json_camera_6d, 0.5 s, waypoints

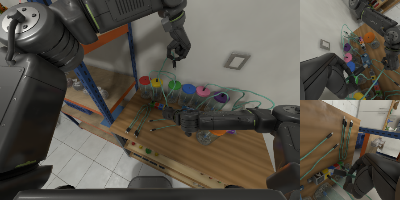R 118 71 586, 31 -17 93, -94 7 33, 0, tips 15 31 90, 16 44 91, 6 38 53, -8 36 47, -18 35 42. L 94 -159 399, -24 50 83, -97 -12 -21, 0, tips 16 -29 91, 16 -43 92, 5 -38 52, -9 -36 47, -19 -35 42. Base. Head 0 49. Camera 672, 0 -66 -75
{"right": {"position": [0.118, 0.071, 0.586], "rotation": [0.123, 0.983, 0.138, -0.942, 0.071, 0.329], "gripper": 0.000, "thumb": [0.015, 0.031, 0.090], "index": [0.016, 0.044, 0.091], "middle": [0.006, 0.038, 0.053], "ring": [-0.008, 0.036, 0.047], "little": [-0.018, 0.035, 0.042]}, "left": {"position": [0.094, -0.159, 0.399], "rotation": [0.011, 0.856, -0.516, -0.970, -0.116, -0.213], "gripper": 0.000, "thumb": [0.016, -0.029, 0.091], "index": [0.016, -0.043, 0.092], "middle": [0.005, -0.038, 0.052], "ring": [-0.009, -0.036, 0.047], "little": [-0.019, -0.035, 0.042]}, "base": [0.000, 0.000, 0.000], "head": [-0.001, 0.849]}

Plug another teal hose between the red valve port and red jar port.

{"right": {"position": [0.116, 0.064, 0.590], "rotation": [0.090, 0.983, 0.162, -0.946, 0.033, 0.321], "gripper": 0.000, "thumb": [0.019, 0.054, 0.073], "index": [0.022, 0.022, 0.072], "middle": [0.006, 0.038, 0.053], "ring": [-0.008, 0.036, 0.047], "little": [-0.018, 0.035, 0.043]}, "left": {"position": [0.090, -0.172, 0.449], "rotation": [-0.206, 0.960, -0.191, -0.939, -0.248, -0.237], "gripper": 0.000, "thumb": [0.017, -0.045, 0.082], "index": [0.020, -0.028, 0.081], "middle": [0.005, -0.038, 0.052], "ring": [-0.009, -0.036, 0.046], "little": [-0.019, -0.035, 0.043]}, "base": [0.000, 0.000, 0.000], "head": [0.001, 0.848]}
